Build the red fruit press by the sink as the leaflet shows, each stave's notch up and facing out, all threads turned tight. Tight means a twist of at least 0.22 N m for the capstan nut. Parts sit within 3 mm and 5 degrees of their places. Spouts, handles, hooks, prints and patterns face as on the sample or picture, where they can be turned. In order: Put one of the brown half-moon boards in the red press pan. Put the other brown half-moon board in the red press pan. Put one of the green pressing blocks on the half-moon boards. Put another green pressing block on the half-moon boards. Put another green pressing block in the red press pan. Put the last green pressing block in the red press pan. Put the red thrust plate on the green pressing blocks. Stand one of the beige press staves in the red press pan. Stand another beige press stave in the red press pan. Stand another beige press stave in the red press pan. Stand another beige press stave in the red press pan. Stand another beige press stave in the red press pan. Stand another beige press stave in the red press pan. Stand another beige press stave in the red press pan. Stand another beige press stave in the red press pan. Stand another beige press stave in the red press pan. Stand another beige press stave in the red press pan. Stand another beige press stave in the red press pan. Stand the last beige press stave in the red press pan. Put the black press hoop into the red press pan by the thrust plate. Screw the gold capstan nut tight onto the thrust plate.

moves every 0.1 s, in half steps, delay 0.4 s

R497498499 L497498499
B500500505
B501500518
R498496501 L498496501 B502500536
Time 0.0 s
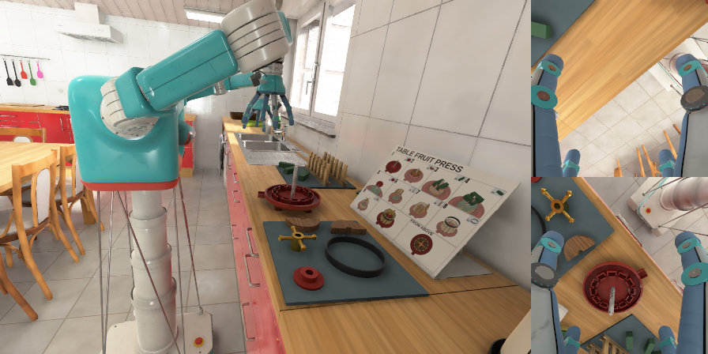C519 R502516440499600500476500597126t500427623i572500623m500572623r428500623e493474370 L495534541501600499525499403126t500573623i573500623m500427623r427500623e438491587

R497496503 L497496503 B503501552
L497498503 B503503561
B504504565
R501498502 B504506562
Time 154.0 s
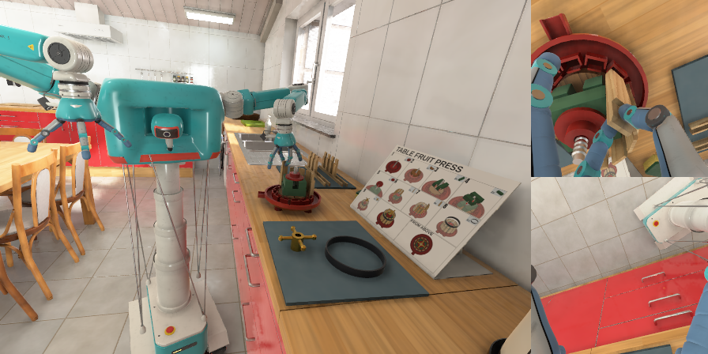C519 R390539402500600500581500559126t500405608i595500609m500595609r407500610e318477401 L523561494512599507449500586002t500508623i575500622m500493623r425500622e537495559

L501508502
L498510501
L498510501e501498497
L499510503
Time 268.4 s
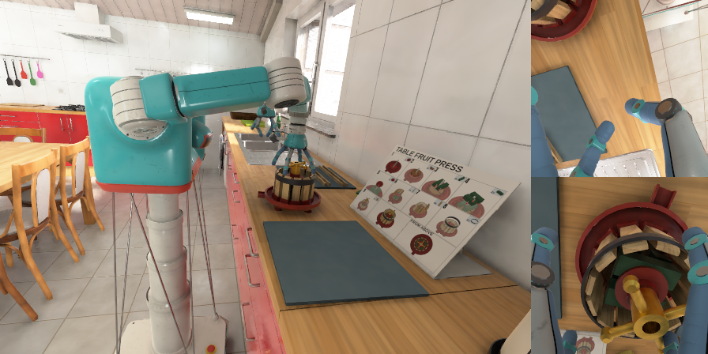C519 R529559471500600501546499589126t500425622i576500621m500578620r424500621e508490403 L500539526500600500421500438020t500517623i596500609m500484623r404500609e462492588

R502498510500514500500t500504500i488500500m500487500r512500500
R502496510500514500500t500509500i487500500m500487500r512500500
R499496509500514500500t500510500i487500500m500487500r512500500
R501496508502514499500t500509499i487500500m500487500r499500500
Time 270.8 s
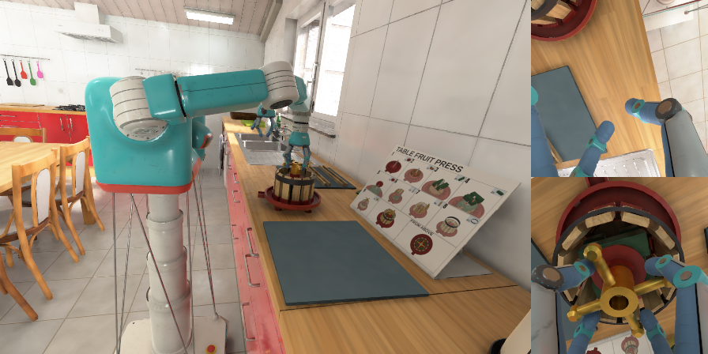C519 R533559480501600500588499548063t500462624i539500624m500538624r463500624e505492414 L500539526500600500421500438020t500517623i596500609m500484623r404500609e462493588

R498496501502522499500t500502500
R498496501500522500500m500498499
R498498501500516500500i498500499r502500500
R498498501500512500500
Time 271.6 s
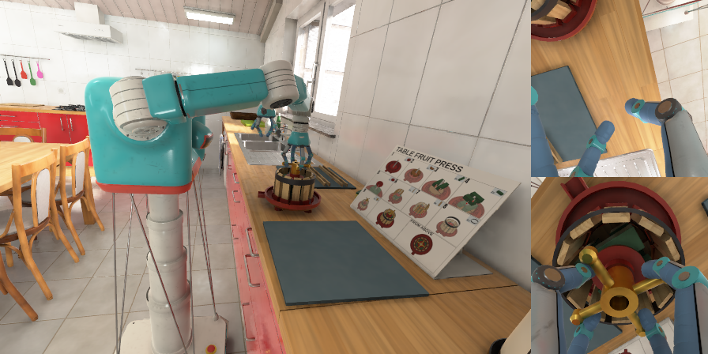C519 R533559480501600500597499522060t500463624i537500623m500536623r463500623e505491415 L500539526500600500421500438020t500517623i596500609m500484623r404500609e462493588

hold
R498494501500496500500t500492500i508500500m500508500r492500500
R498492501500484500500t500481500i520500500m500519500r481500500
R497478499500482500500t500475499i526500499m500523500r475500499
R497458497t500483499i517500499m500516499r484500499
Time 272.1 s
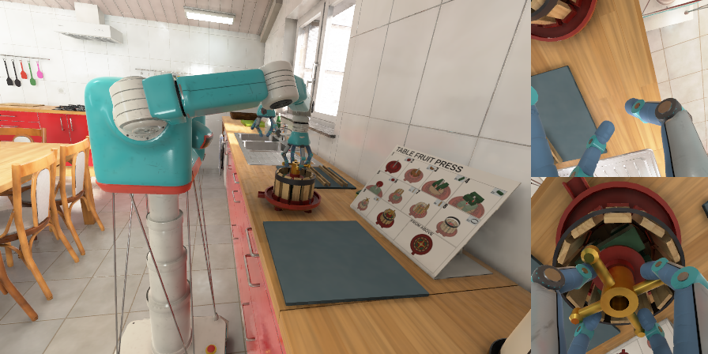C519 R533559480501600500597499525058t500464623i535500623m500536623r464500623e505491415 L500539526500600500421500438020t500517623i596500609m500484623r404500609e462493588

R500444483500494500500t500494499i507500499m500507499r493500499
R503440461500490500500t500501501
R508448431500486500500t500502501i499500500r501500500e507462431
R513468402500482500500e510468407
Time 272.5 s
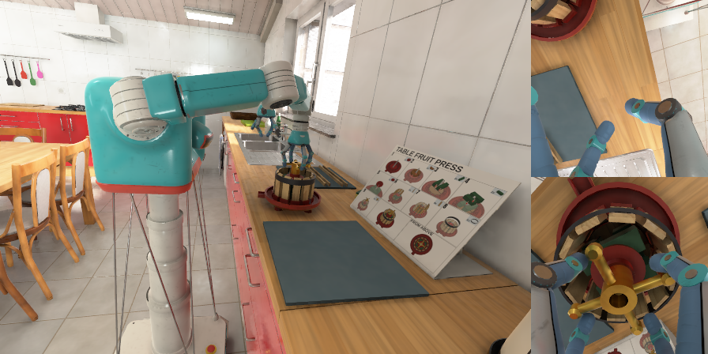C519 R533557480501600500594499533088t500448623i550500624m500550624r450500624e505491414 L500539526500600500421500438020t500517623i596500609m500484623r404500609e462493588

R515480386500478500500t500501500e509480392
R518484380500476500500e504490390
R518484380498476501500e495492393
R516484381498476501500e488494398
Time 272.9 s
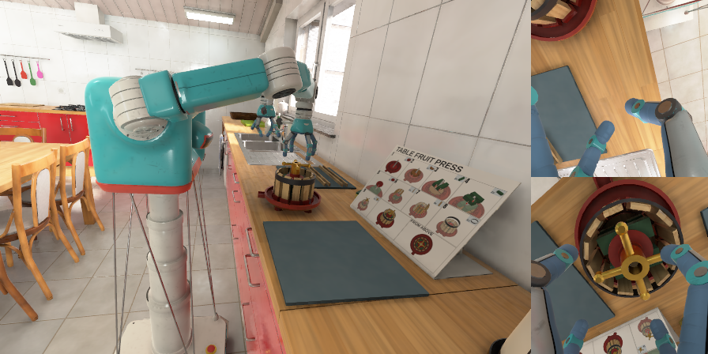C519 R534546472501600500592499540101t500442623i557500623m500557623r443500623e505484406 L500539526500600500421500438020t500517623i596500609m500484623r404500609e462493588

R516484381498476501500e480496401
R516484381500476500500e476500406
R515484384500478500500e472500412
R516484387498480501500
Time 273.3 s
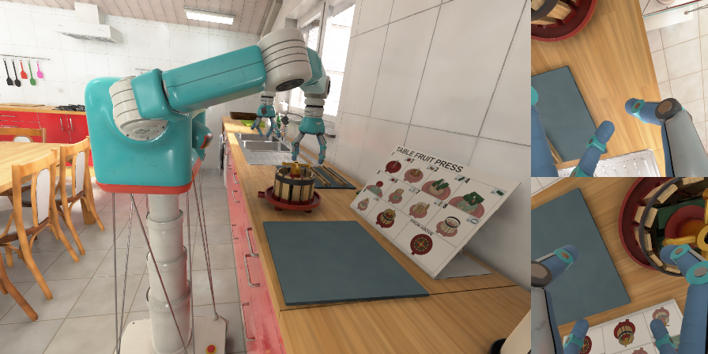C519 R538543447501600501584499555100t500443623i557500623m500557623r443500623e506481382 L500539526500600500421500438020t500517623i596500609m500484623r404500609e462493588

R514486405498484501500
R508488431500488500500
R503492461
R501496485
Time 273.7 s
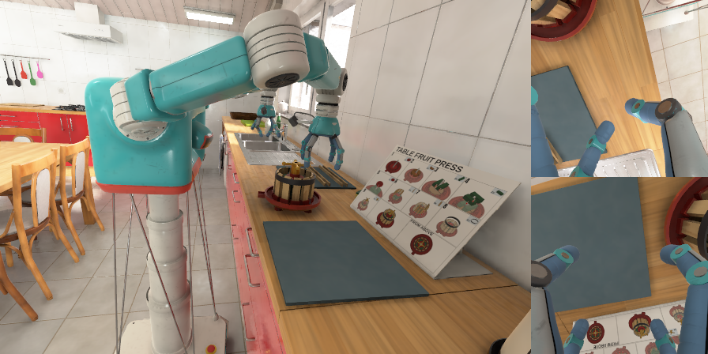C519 R541540422500600501573499569100t500443623i557500623m500557623r443500623e501480361 L500539526500600500421500438020t500517623i596500609m500484623r404500609e462493588

hold
hold
hold
hold
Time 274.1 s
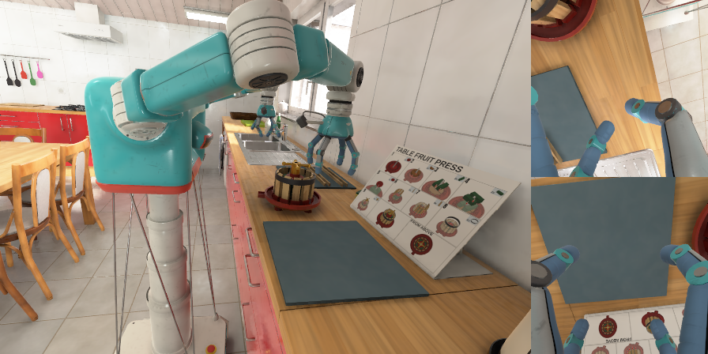C519 R543538406500600501566499575100t500443623i557500623m500557623r443500623e496481351 L500539526500600500421500438020t500517623i596500609m500484623r404500609e462493588

hold
hold
hold
hold
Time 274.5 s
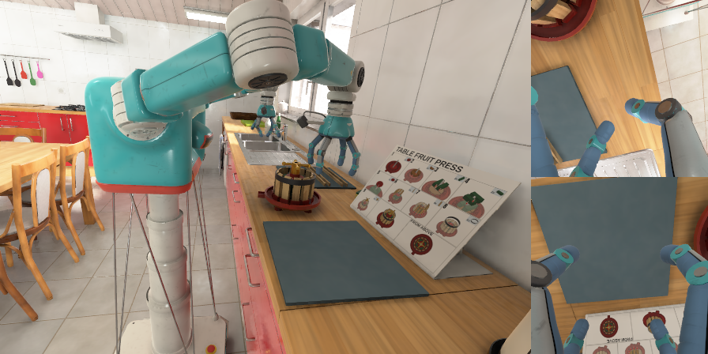C519 R544538406500600501566500575100t500443623i557500623m500557623r443500623e496481351 L500539526500600500421500438020t500517623i596500609m500484623r404500609e462493588

hold
hold
hold
hold
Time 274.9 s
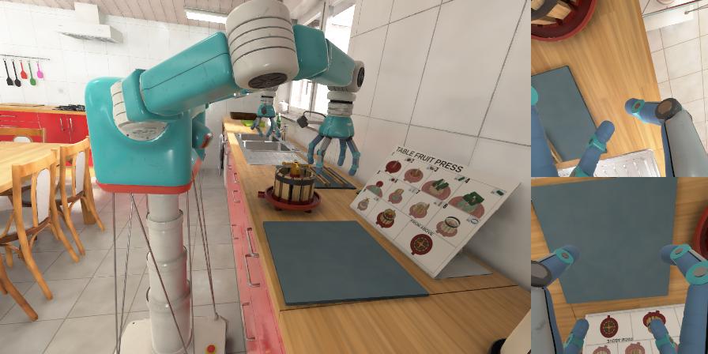C519 R544538406500600501566500575100t500443623i557500623m500557623r443500623e496481351 L500539526500600500421500438020t500517623i596500609m500484623r404500609e462492588

hold
hold
hold
hold
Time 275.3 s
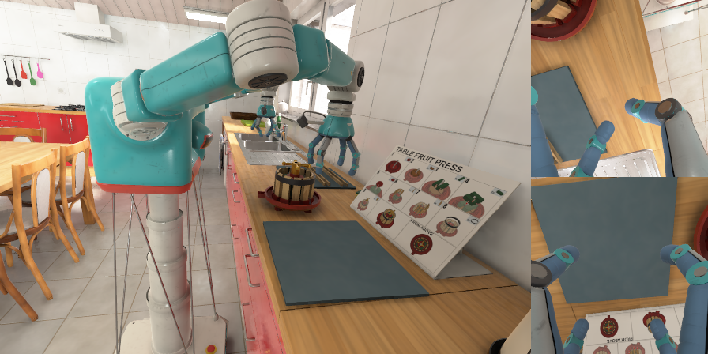C519 R544538406500600501566500575100t500443623i557500623m500557623r443500623e496481351 L500539526500600500421500438020t500517623i596500609m500484623r404500609e462492588

done
